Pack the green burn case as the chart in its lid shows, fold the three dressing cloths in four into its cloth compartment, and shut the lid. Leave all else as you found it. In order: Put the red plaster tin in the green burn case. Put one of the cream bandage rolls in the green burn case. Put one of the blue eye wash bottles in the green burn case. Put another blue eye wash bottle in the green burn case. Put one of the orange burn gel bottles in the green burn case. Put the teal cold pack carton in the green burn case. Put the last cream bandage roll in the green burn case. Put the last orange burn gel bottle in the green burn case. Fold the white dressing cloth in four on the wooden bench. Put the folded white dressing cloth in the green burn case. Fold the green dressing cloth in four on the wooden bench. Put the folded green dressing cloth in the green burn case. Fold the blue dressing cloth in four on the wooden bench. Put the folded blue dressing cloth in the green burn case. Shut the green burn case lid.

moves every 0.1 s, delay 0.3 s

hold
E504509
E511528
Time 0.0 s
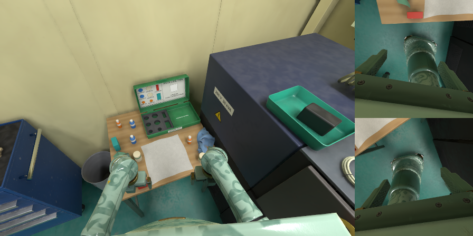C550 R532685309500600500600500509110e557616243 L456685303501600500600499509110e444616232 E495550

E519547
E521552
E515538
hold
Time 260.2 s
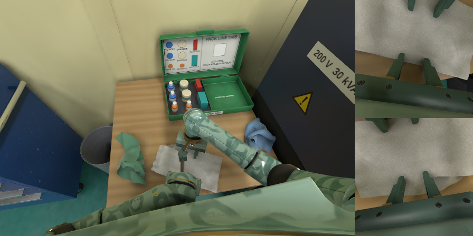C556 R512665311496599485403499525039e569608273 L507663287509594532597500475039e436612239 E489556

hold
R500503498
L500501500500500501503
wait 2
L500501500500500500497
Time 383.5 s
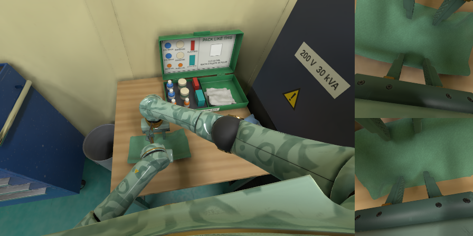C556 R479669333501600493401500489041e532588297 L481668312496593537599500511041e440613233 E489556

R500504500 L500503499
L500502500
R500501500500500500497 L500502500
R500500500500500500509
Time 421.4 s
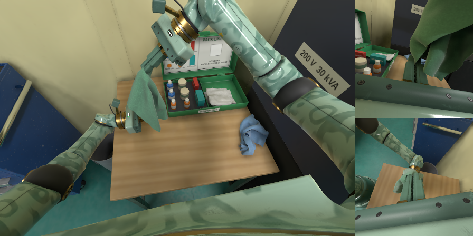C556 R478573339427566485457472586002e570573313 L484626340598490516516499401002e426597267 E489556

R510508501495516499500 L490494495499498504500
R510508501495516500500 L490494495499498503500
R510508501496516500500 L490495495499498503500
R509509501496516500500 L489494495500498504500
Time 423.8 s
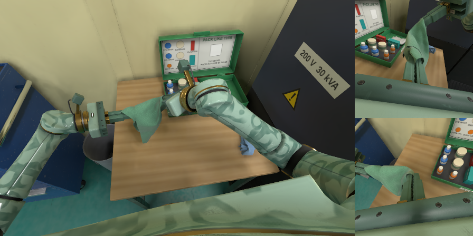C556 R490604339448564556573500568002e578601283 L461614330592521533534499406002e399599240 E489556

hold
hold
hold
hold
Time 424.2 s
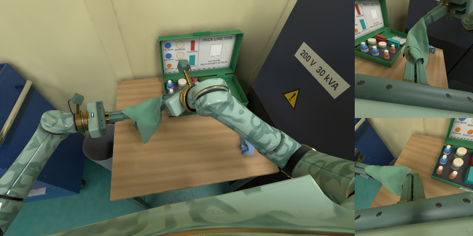C556 R490604339448564556573500568002e578601283 L461614330592520533534499406002e399599240 E489556

hold
R500500499500500500512
hold
hold
hold
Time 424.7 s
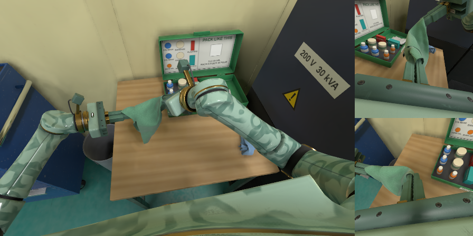C556 R490604339448564556573500568002e578601283 L461614330592520533534499406002e399599240 E489556

R501499500500500500513
hold
R500500500500500500508
hold
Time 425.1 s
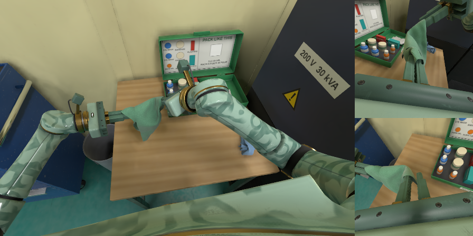C556 R490604339448564556573500568014e578601283 L461614330592520533534499406002e399599240 E489556

R501501499500501501500
R503502497501502501500
R505504495503503502500
R506507493504503503500
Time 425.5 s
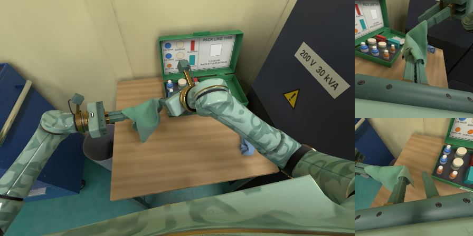C556 R490604339448564556573500568035e578601283 L461614330592520533534499406002e399599240 E489556

R508509492504504503500
R509510491505505504500
R510511490505506504500
R510511490505506504500
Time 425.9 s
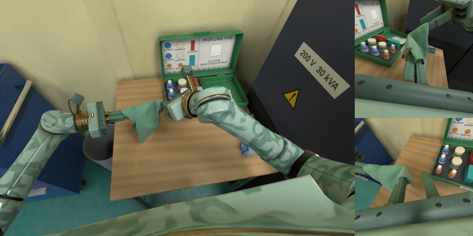C556 R492606337448561560576500565035e580603279 L461614330592520533534499406002e399599240 E489556

R509510490505506504500
R508509491505505504500
R507507493504504503500
R505505495503503502500
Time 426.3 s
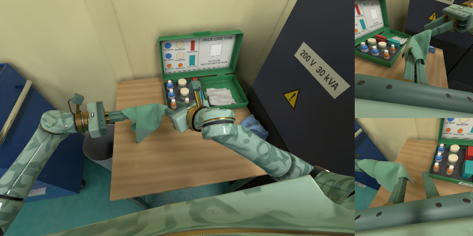C556 R496610333450554568580500559035e585605269 L461614330592520533534499406002e399599240 E489556

R503503497
R502502499
hold
hold
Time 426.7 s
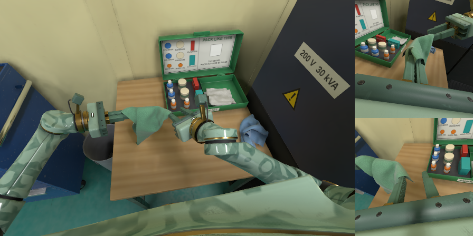C556 R499613330452548574584500554035e588607260 L461614330592520533534500406002e399599240 E489556

hold
hold
hold
hold
L500499500
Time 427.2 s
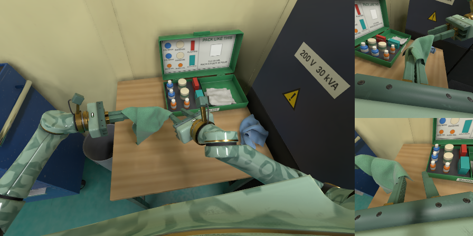C556 R499614330452548574584500554035e588607260 L461614330592520533534499406002e399599240 E489556

L500496501
L501492503500499501500e495496503
L502486505e491493506
L503481508500498500500e489490508
L504477509500498500500e487487510
L504472510500497501500e485483511
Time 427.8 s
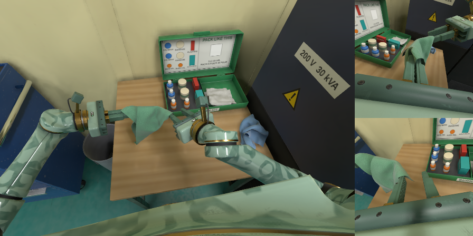C556 R499614330452548574584500554035e588607260 L461612330592521533534500406002e398599241 E489556

L504470510500497501500e482480512
L504469509500497500500e481476513
L503469509499497500500e481474513
L502469509500496501500e481471513
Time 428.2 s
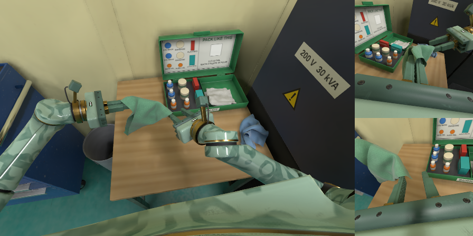C556 R499613330452548574584500554035e588607260 L462602335590522537538500407002e391591246 E489556

L502470508500496501500e481469513
L502471507500496501500e482466513
L502473506500496500500e483465512
L501475506500496500500e485464511
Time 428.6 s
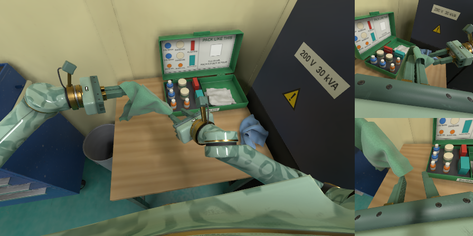C556 R499614330452548574584500554035e588607260 L464591338589523540542499409002e385583250 E489556

L500477505500496501500e487463510
L500478504500496501500e489462509
L500480504499496501500e491462509
L500482504499497500500e493462508
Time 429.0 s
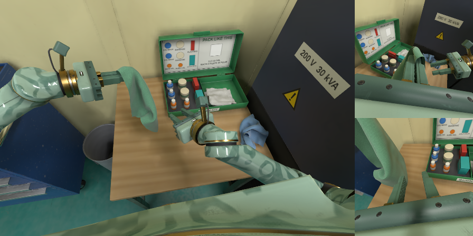C556 R499614330452548574584500554035e588607260 L464580341586524546547499412002e378568255 E489556

L500483504500497500500e495462507
L500483503500496501500e498460508
L499484503500496501500e498459505
L498485504500496501500e500462504
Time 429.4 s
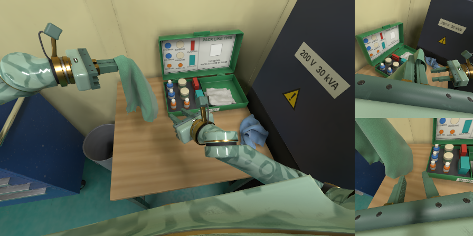C556 R499614330452548574584500554035e588607260 L464571343583525550552499414002e374552259 E489556

L498485504500496501500e503466505
L499486504499495501500e503470503
L499486504499495501500e503475502
Re501497499 L499485504499495500500e504477501
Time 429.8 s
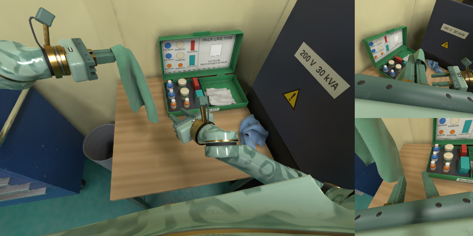C556 R499614330452547574584500554035e588607260 L464565345580526555557500418002e373536261 E489556

L499487503499494500500
L498488504500494501500
L499487505500493501500e501490499
L499488504499493501500e500497499
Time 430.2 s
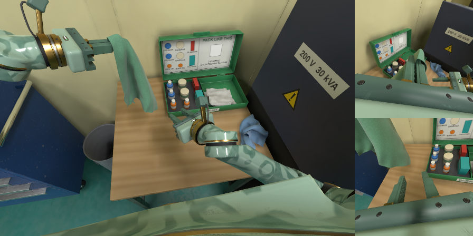C556 R499614330452547574584500554035e588607260 L463560347575527560562500422002e374526262 E489556

L499490504499492501500e498509500
L499494503499492501500e496522501
Re499501500 L499498502499492501500e496530501
L499503500499493500500e496534500
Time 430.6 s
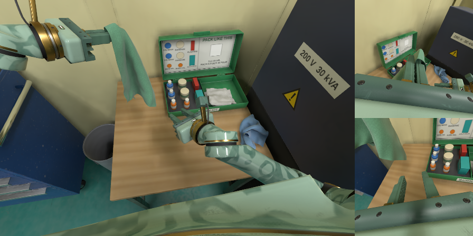C556 R499614330452548574584500554035e588607260 L462554349569528567570500428002e375521262 E489556

L500504499499495500500e499534501
L501506497499496500500e501535501
L501508495500497501500e501532499
R500500499 L501510495500497501500e501530498
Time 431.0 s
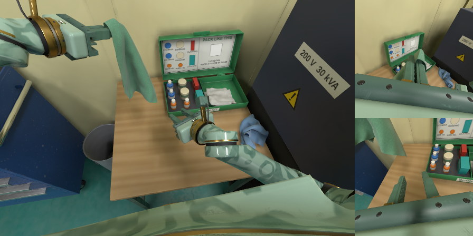C556 R499613330452548574584500554035e588607260 L462553349560531574577500437002e374535262 E489556

L501511494e502529497
L501511492499498500500e503528496
L501512491e502524494
L501512490e501520493
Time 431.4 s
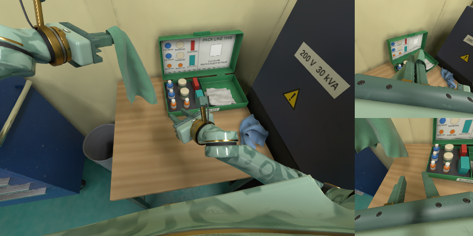C556 R499614330452548574584500554035e588607260 L462557348557532576580501440002e374544262 E489556

L501512490e501517493
L501512489499500501500e499515492
L500511490499501501500e499511492
L500509491e498508492
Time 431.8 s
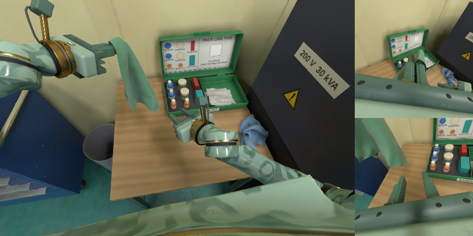C556 R499614330452548574584500554035e588607260 L463562345556533576581500441002e375555260 E489556

L500507493e499506494
L500504495
hold
L501500499
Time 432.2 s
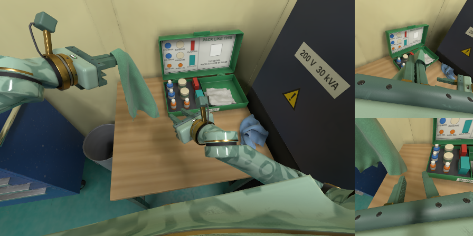C556 R499613330452548574584500554035e588607260 L463566340556534575580500440002e374559256 E489556

hold
hold
hold
hold
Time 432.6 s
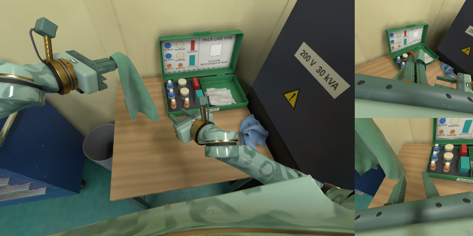C556 R499614330452548574584500554035e588607260 L463567339556534576580500440002e374560255 E489556

hold
hold
hold
hold
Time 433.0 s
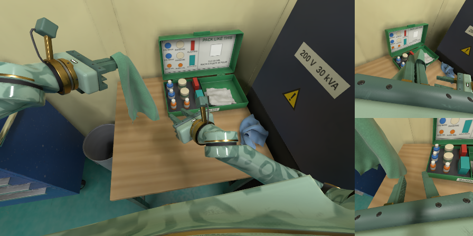C556 R499614330452548574584500554035e588607260 L463567339556534575580500440002e374560256 E489556

hold
hold
hold
hold
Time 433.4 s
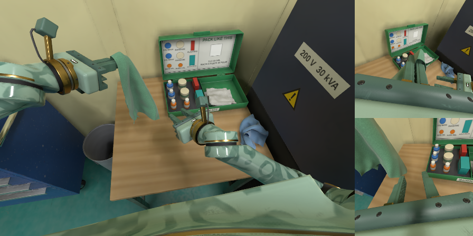C556 R499614330452548574584500554035e588607260 L463567339556534575580500440002e374560256 E489556

hold
L500500501
L500499502500499500500
L500498504500497500500
L500497506500495500500
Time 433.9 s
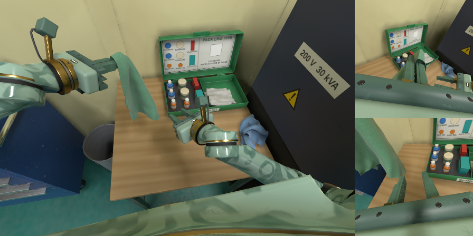C556 R499614330452548574584500554035e588607260 L463567339556534575580500440002e374560256 E489556

L500497507499494500500
L500496508499494500500
R498498500501500501500 L500495509500493501500
R495497500502500501500 L500496509500493501500
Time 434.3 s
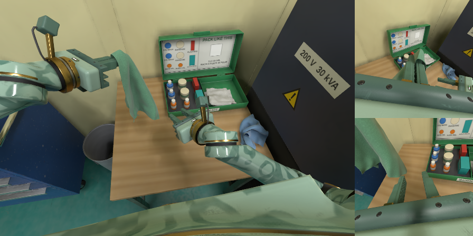C556 R499614330452548574584500554035e588607260 L463567341553534577582500443002e375561257 E489556

R493496500502500502500 L500496509500493500500
R491495500503499502500 L500496509500493500500
R489494499504499502500 L500496509500493500500
R488493499504499503500 L500495508499493500500
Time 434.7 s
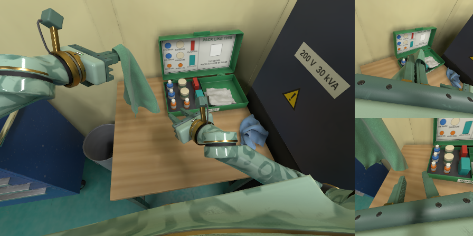C556 R498613330452546575584500554035e587607260 L463565345545535582588500452002e379563262 E489556

R488493499504499503500 L500495508499493500500
R487492500504499503500 L500496508500493500500
R487493500504499502500 L500496509500493500500
R488493500504499503500 L500496509500493500500
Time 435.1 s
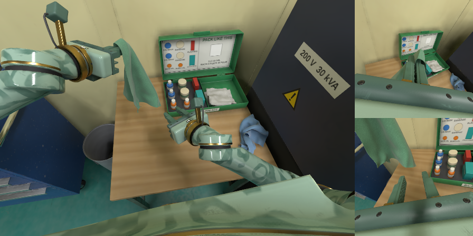C556 R494611330450541576583500555035e584608260 L463564348538536586592500460002e382564266 E489556

R488493499504499503500 L500496508500493501500
R488493499504499503500 L500496508500493501500
R488493500504499503500 L500496508499493500500
R488493500504499502500 L500496508499493500500
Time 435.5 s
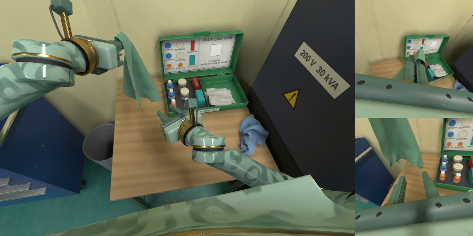C556 R488608330447535577583500556035e580609260 L463562352529536589595499469002e387565270 E489556

R489494499503499502500 L500497507500494500500
R491495499502499502500 L500497506500495500500
R494496500502499502500 L500498504500497500500
R496497500 L500498503500498500500
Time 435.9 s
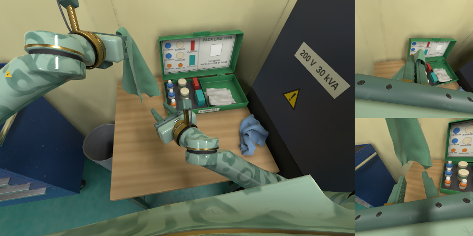C556 R483605330445528579582500558035e577610260 L463561356520537591598500479002e392565275 E489556

hold
hold
hold
hold
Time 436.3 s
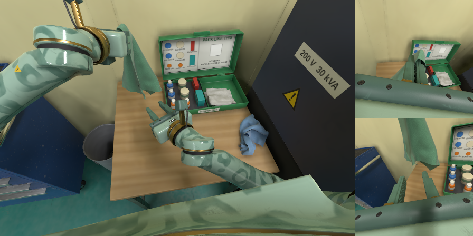C556 R480604330443525578581500559035e575611260 L463560358515537592599500484002e394566277 E489556

hold
hold
hold
hold
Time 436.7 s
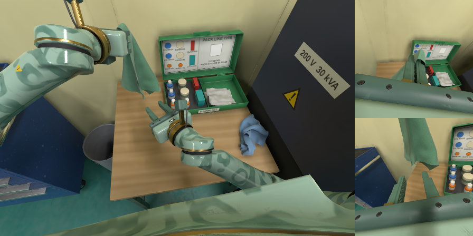C556 R480604330443525578581500559035e575611260 L463560358515537592599500484002e394566277 E489556

hold
hold
hold
hold
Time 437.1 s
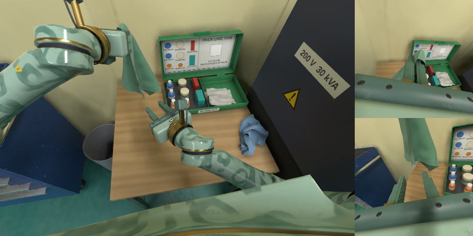C556 R480604330443525578581500559035e575611260 L463560358515537592599500484002e394566277 E489556

hold
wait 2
R499499501
R497500502501500500497
R495500505
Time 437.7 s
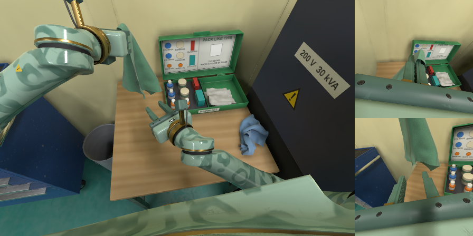C556 R480604330443525578581500559035e575611260 L463560358515537592599500484002e394566277 E489556

R494501507500500500500
R493502509
R491502509e492499510
R490501510e491499511
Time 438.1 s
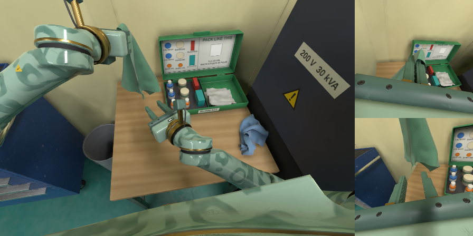C556 R479604332443524579581500559032e573611261 L463560358515537592599500484002e394566277 E489556

R491501510500500500497e490499510
R491501510e491499509
R491502510499500500497
R491502510
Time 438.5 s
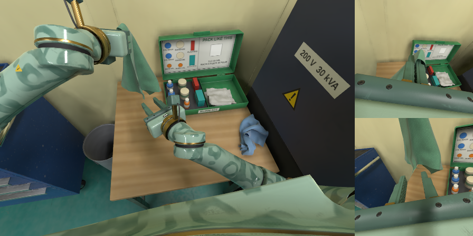C556 R475605335443524579581500558032e570611264 L463560358515537592599500484002e394566277 E489556

R491502510
R492501509
R493501508
R495501505
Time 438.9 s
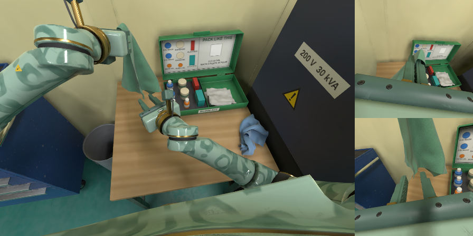C556 R472605340443525579581501558028e566610268 L463560358515537592599500484002e394566277 E489556

R497500503
hold
hold
R500500500
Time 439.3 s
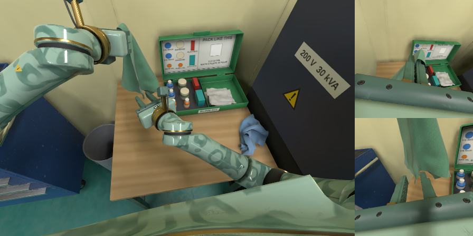C556 R469606343443525579581501558028e563610270 L463560358515537592599500484002e394566277 E489556

hold
R500499500500500500497
hold
R500499499500500500497
hold
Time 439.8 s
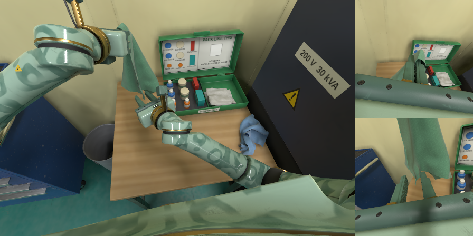C556 R468606344443525579581501558027e562610271 L463560358515537592599500484002e394566277 E489556

R500500500500500500497
R500500500
R500500500500500500497
hold
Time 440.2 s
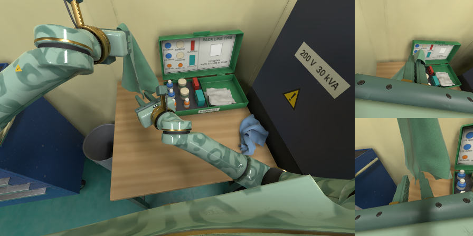C556 R468606344443525578581501558019e562610271 L463560358515537592599500484002e394566277 E489556

R500500499500500500497
hold
R500499500500500500497
hold
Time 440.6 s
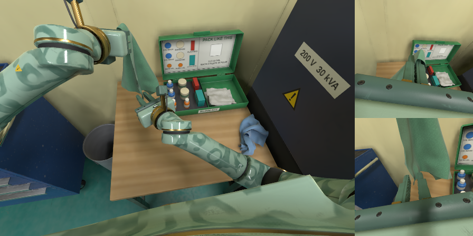C556 R468606344443525578581501558013e562610271 L463560358515537592599500484002e394566277 E489556

R501499500500500500497
hold
R500500499500500500497
hold
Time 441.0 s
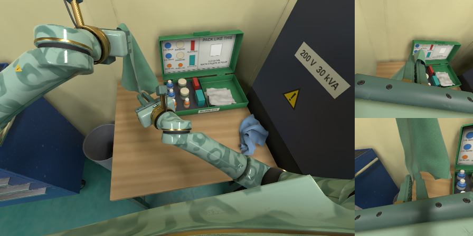C556 R468606344443525578581501558003e562610271 L463560358515537592599500484002e394566277 E489556

hold
hold
hold
R501499500500500500507
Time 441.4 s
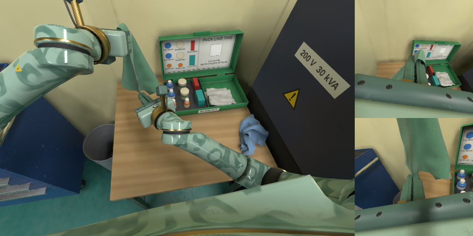C556 R468606344443525578581501558002e562610271 L463560358515537592599500484002e394566277 E489556

hold
hold
hold
hold
hold
